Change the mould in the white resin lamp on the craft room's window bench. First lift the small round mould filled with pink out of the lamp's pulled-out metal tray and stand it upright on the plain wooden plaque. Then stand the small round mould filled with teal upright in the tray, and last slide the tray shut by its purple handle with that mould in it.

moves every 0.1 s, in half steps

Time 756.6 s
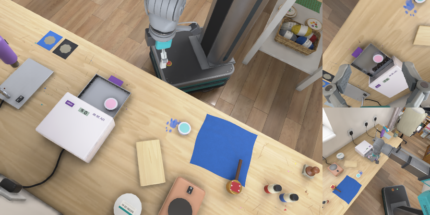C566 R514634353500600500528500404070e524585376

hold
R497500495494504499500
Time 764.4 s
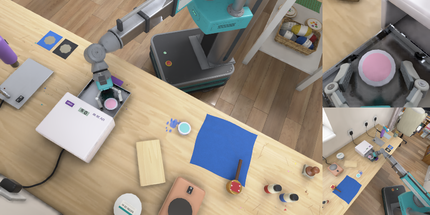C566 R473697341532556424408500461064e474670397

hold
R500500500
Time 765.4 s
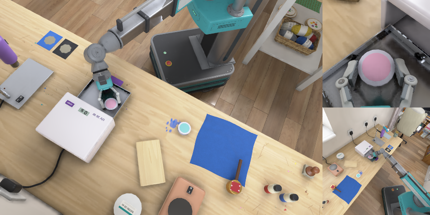C566 R473697341532556423408500461050e474670397

R500496500
R500482500e500484500
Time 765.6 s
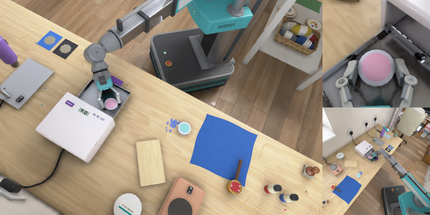C566 R473697341532556424408500461050e474670397

R500468500e500468500
R500462500e500462500
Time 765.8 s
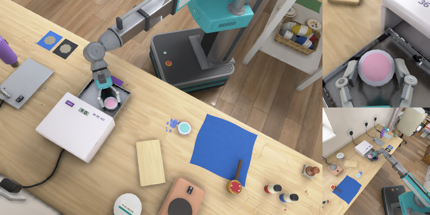C566 R473694341532556423408500461050e474667397

R500468500e500470500
hold
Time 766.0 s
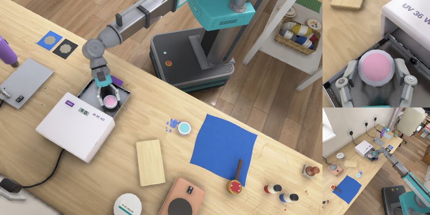C566 R473690341532556424408500461050e474663397

hold
hold
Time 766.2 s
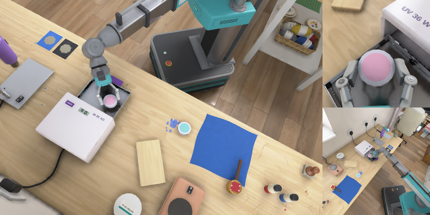C566 R473690341532556424408500461050e474663397

R514500496500502500500
R532498487500504500500
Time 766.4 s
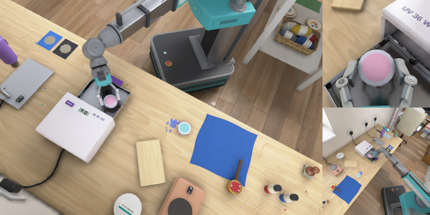C566 R474690341532556423408500462050e475663397

R552498474500506500500
R567500463500508500500
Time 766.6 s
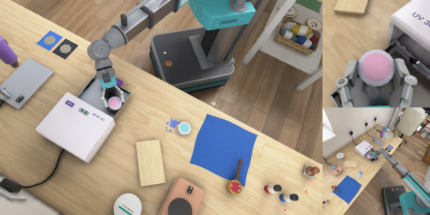C566 R479690338530556423407500464050e481663395

R574500449500510500500
R577498438500512500500
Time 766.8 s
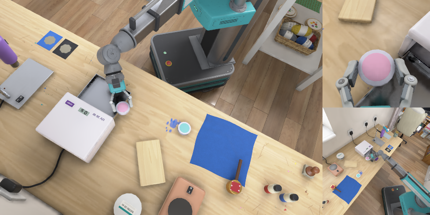C566 R488690333527556422406500467050e489663391

R572498427500512500500
R566498421500512500500
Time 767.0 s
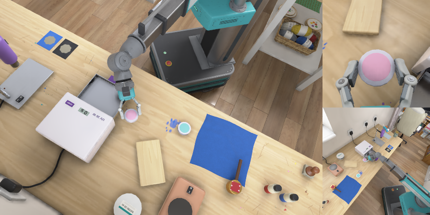C566 R496690325523556421404500472050e497663385

R557498415500512500500
R553498411500512500500
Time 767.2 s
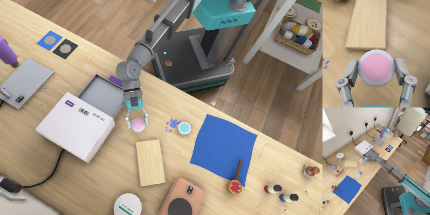C566 R502690316520556420403500476050e504663377

R543498410500512500500
R536498414500510500500
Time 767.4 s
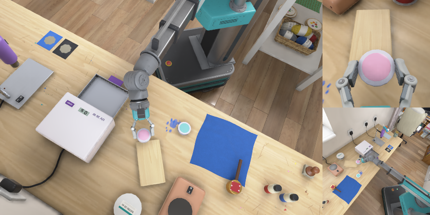C566 R507690306516556419402500480050e510663368

R529498425500508500500
R521498440500506500500
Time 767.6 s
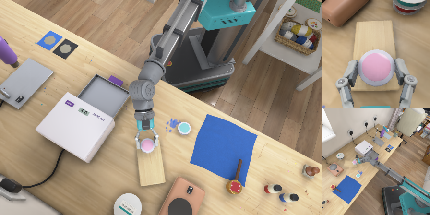C566 R510690298514556418401500484050e513663360

R515498455500506500500
R510498470
